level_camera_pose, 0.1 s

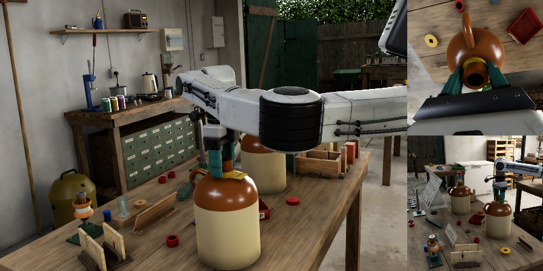R 27 306 878, 0 100 0, 53 0 85, 57. Base. Camera 551, -2 24 97, 100 8 0
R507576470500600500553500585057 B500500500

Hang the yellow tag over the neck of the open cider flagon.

R507577470500600500553500585069
